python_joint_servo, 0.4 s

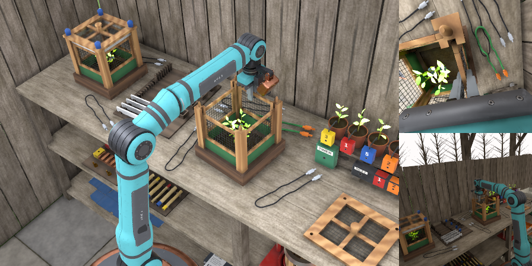R joints 6 5 83 0 92 88, 701 -64 1070, 0 0 -100, 100 -7 0, 7. Base. Camera -481 -971 2298, 51 52 -69, 66 -75 -9
arm.servo_j([0.100, 0.081, 1.449, 0.002, 1.606, 1.539])
arm.gripper.move(0.007)
base.move(0.000, 0.000, 0.000)

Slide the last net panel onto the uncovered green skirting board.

arm.servo_j([0.098, 0.079, 1.477, 0.001, 1.582, 1.540])
arm.gripper.move(0.000)
